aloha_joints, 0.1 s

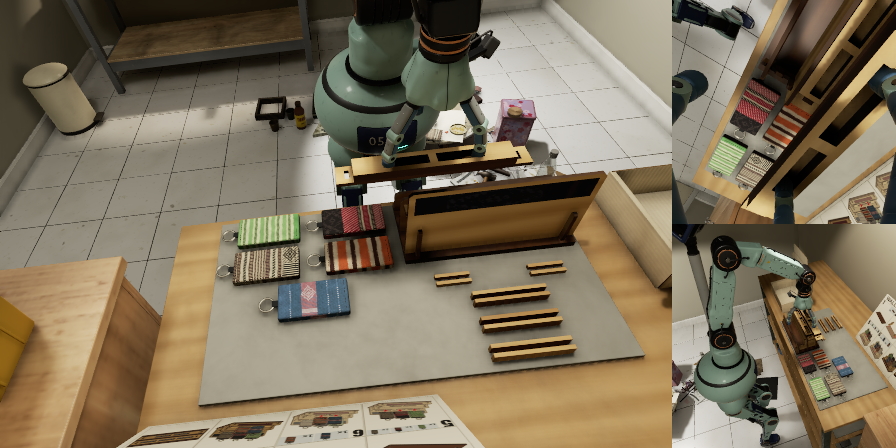R joints -1 6 113 0 60 1, 370 6 222, -12 -1 -99, 99 0 -12, 131, tips 0 -70 146, 65 38 147, -65 38 147. Torso joints 285. Base. Camera 845 -143 612, -65 -1 -76, 9 99 -8
[-0.017, 0.107, 1.976, -0.006, 1.054, 0.021, 0.92, 0.000, -0.070, 0.146, 0.065, 0.038, 0.147, -0.065, 0.038, 0.147, 0.285, 0.000, 0.000, 0.000]

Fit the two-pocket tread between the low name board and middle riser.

[-0.139, 0.089, 2.072, 0.004, 0.980, 0.136, 1.00, 0.000, -0.069, 0.146, 0.081, 0.041, 0.141, -0.083, 0.040, 0.140, 0.285, 0.000, 0.000, 0.000]
